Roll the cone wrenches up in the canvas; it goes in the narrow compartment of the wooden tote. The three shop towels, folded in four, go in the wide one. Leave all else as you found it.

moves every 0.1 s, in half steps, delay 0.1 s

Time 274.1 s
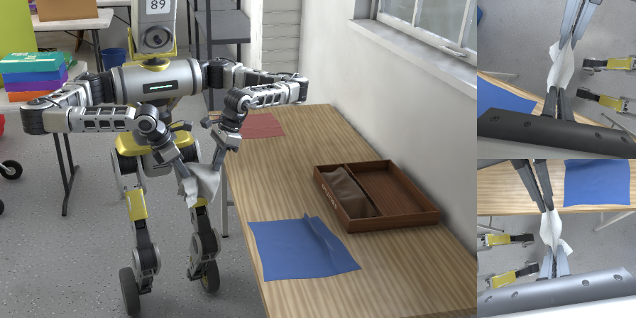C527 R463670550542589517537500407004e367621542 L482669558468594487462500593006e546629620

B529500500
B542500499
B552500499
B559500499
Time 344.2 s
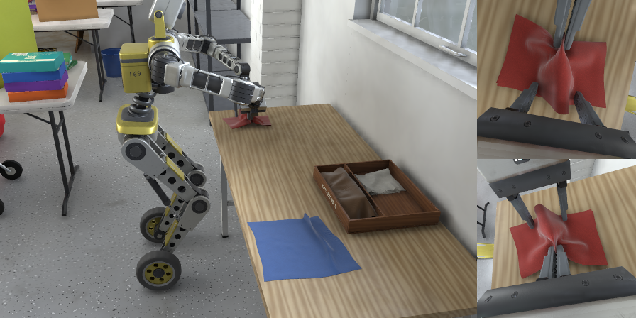C527 R512708748490579561599500517004e502641648 L507714766506594466401500483070e459648839

hold
L500500500500500500490
hold
hold
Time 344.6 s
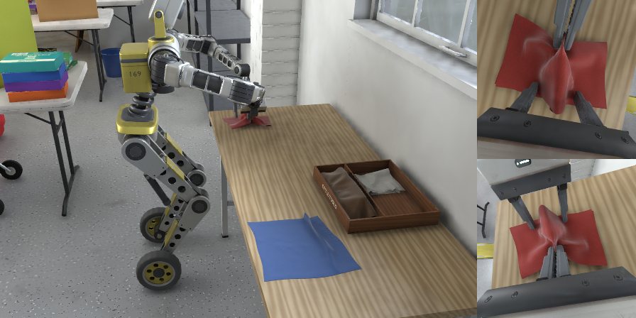C527 R512708748490579561599500517004e502641648 L507714766506594466401500483061e459648839

hold
L500500500500500500490
L500500500500500500490
hold
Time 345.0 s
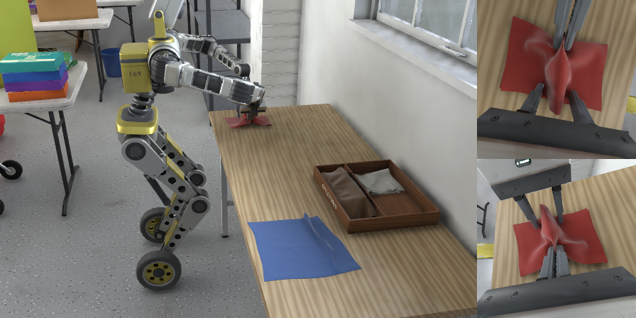C527 R512708748490579561599500517004e502641648 L507714766506594466401500483050e459648839

hold
L500500500500500500492
hold
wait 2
L500502500500500500490
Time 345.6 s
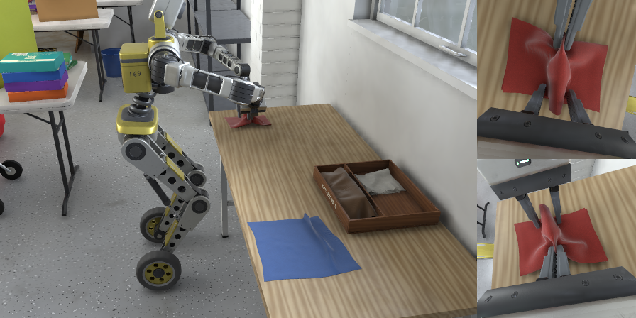C527 R512708748490579561599500517004e502641648 L507714766506594466401500483042e459648839

L500502500500500500490
L500500500500500500503
hold
L500500500500500500490
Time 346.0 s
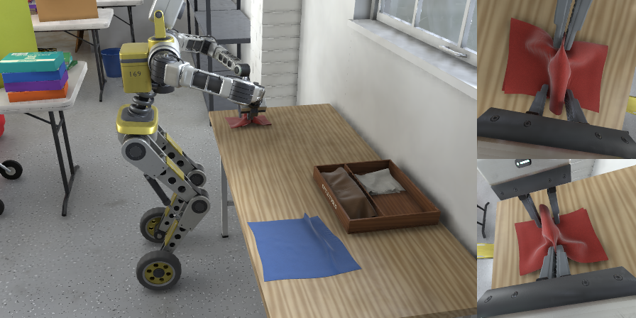C527 R512708748490579561599500517004e502641648 L507714766506594466401500483036e459648839

hold
hold
hold
L500500500500500500490
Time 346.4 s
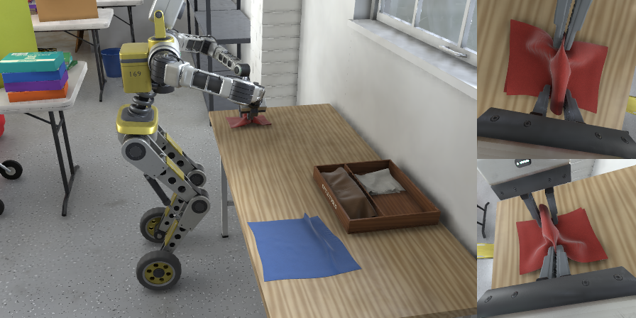C527 R512708748490579561599500517004e502641648 L507714766506594466401500483026e459648839

L500500500500500500490
L500500500500500500493
hold
L500500500500500500495
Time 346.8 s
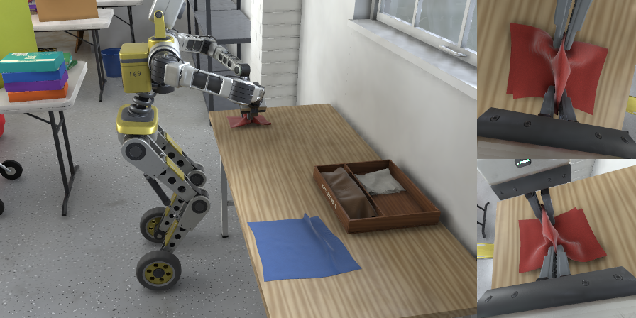C527 R512708748490579561599500517004e502641648 L507714766506594466401500483010e459648839

L500500500500500500495
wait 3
L500502500500500500490
hold
hold
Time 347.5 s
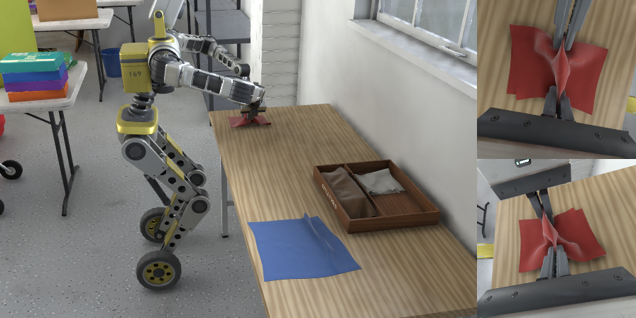C527 R512708748490579561599500517004e502641648 L507715766506594466401500483005e459648839

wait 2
R499490498496502499500 L501490502
R499480498491502499500 L501480504
R499476498491500499500 L501474504502500499500
R499476498491500499500 L501474502
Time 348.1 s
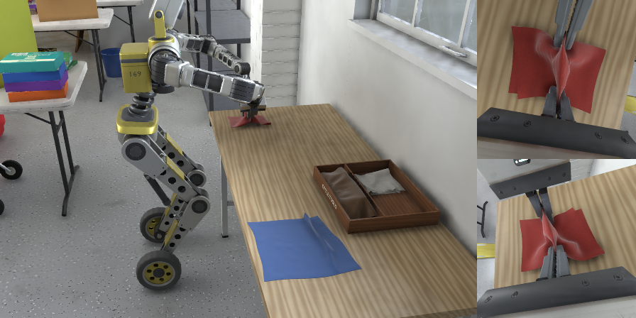C527 R512705748491581558599500516004e503637649 L507712766506594466401500483005e458646839

R499474496491500499500 L503472501503500501500
R499470496491500499500 L503468501
R499464496492500500500 L502462499
R501460496492500500500 L501458497502500499500
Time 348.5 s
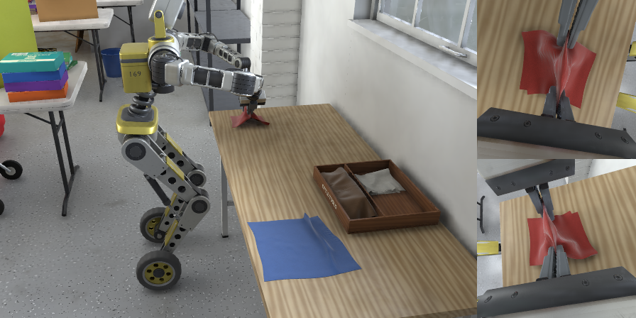C527 R512699747492585553599500516004e504632650 L507705766505595468401500483005e459644840

R500456494491500499500 L503454497
R500454492493500498500 L503452495503500501500
R500452492494500500500 L501450496503500501500
R502452493494500500500 L503450495503500501500
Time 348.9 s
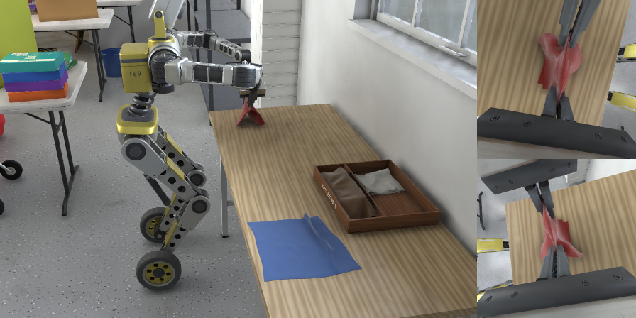C527 R512690746492588548599500516004e504625650 L508695766505595469401500483005e461640839

R502452493493500498500 L503450495503500501500e511472496
R501452491493500498500 L503448495
R500452492492500500500 L501450496502500499500
R500452492492500500500 L503450495502500499500
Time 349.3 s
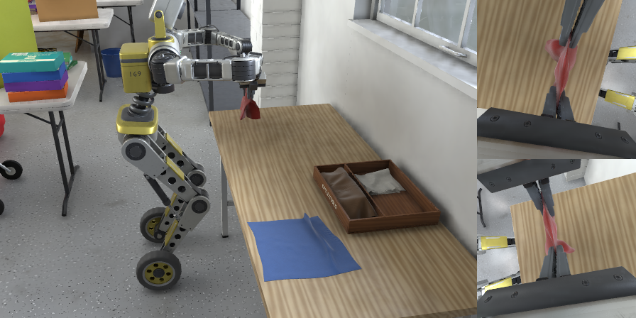C527 R512679744493590543599500516004e504619650 L508684764505596471401500483005e463634838

R500452494493500498500 L503450495503500501500
R502456493493500498500 L503454495503500501500
R501472496 L501470497
L500490500
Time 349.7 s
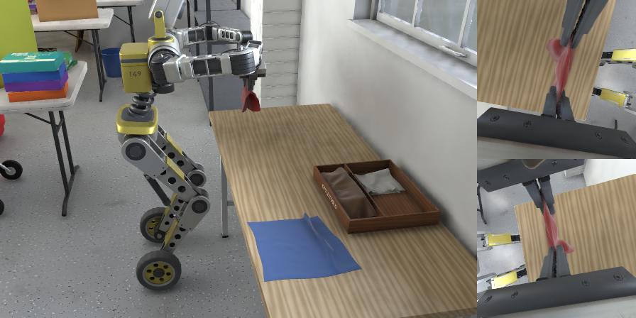C527 R512669743494592539599500516004e503614650 L509674763505596473401500483005e465630837

hold
hold
hold
hold
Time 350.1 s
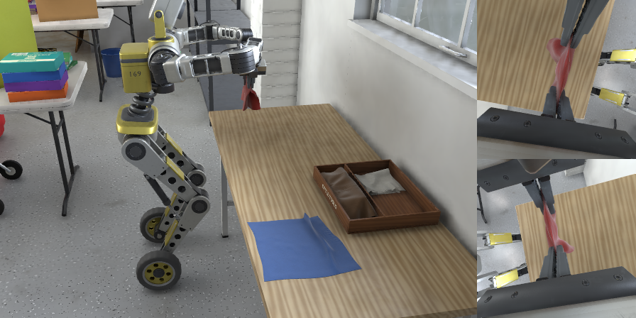C527 R512669743494592539599500516004e503614650 L508674763505596473401500483005e465630837

hold
hold
hold
hold
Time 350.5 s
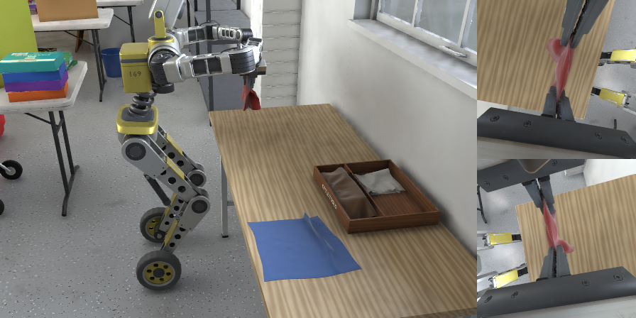C527 R512669743494592539599500516004e503614650 L508674763505596472401500483005e465631837

hold
hold
hold
hold
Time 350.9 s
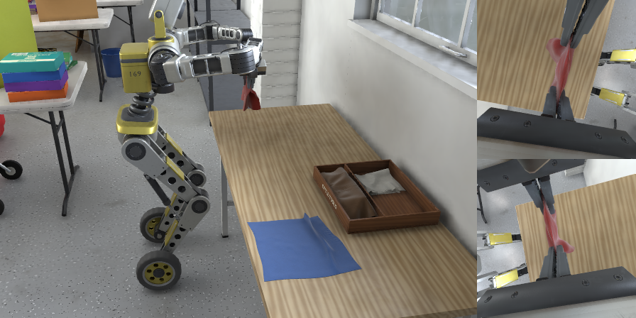C527 R512669743494592539599500516004e503614650 L509674763505596472401500483005e465631837

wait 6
B500500497
B500500491
B500500484
B500500477
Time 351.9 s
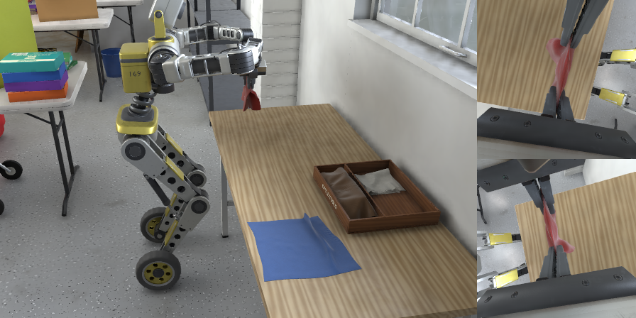C527 R513669740495592539599500514004e501614648 L509674761504596472401500486005e468631836

R499500498 B500500470
B501500463
B501500457
R501500497 B501500451
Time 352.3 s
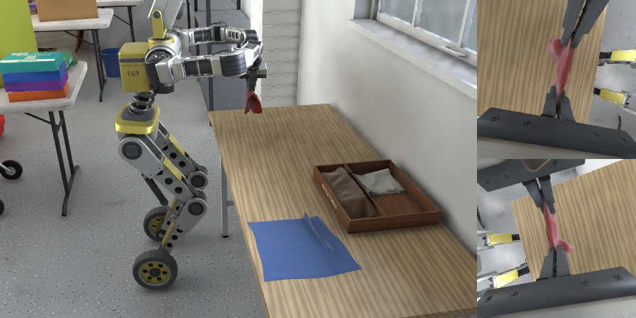C527 R514669729499592539600500503004e493614639 L513674750501596472400500496005e480630829

L499500498 B500500445
B500500440
L500500500500502500500 B501500435
B501500431
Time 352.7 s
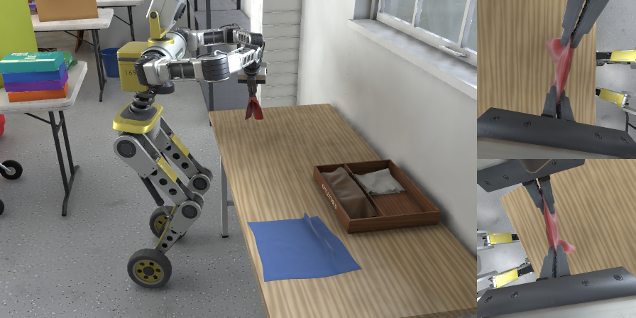C527 R514669711506592539599500486004e477614626 L516674732496596472401500514005e497631816

B501500427
R499500498 L499498498 B501500423
B501500420
B501500418
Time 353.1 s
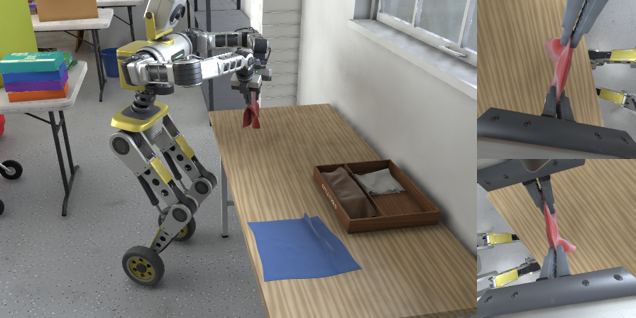C527 R509669688514592537593500464004e453614614 L516674708490596474407500536005e517631794

B501500417
B501500415
B501500414
B501500414
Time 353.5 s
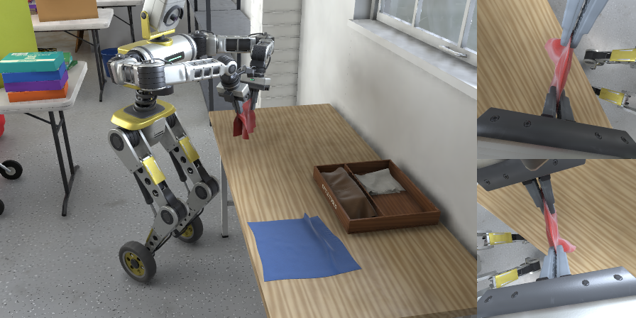C527 R497669665523592532581500442004e425614607 L509674682483596478419500558005e531630765

B501500415
B501499417
B501499418
B500500420
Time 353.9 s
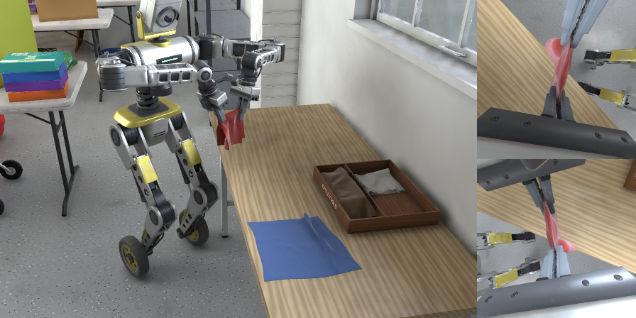C527 R480669646530592525564500423004e396614607 L496674659478596482436500577005e538630734

B500500423
B501500427
B501500431
B501500435
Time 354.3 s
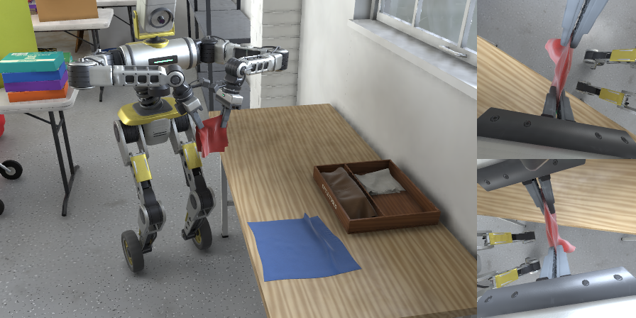C527 R462669633535592518546500411003e371614614 L481674643475596488454500589005e538630706

L501500502 B501500440
B501500445
B500500451
B500500457
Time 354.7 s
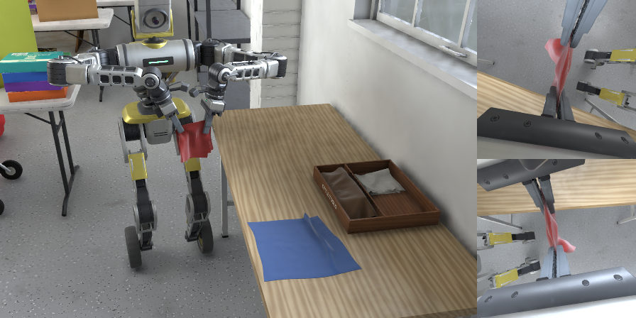C527 R446669626537592512530500405003e354614622 L466674632473596492470500595005e533631686

R501500502 B500500463
L502500499 B500500470
B500500477
L503500501 B501500484
